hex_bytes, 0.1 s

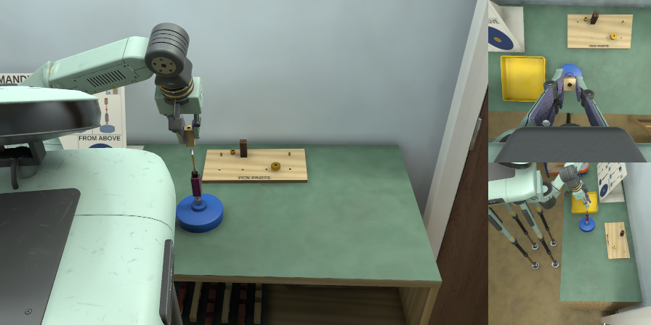R -142 575 874, 1 93 37, 100 0 -4, 18. Base. Camera 830, -2 61 80, 100 4 0

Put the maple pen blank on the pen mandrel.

7ED7F683E7EE7EC7F8FFA800800800
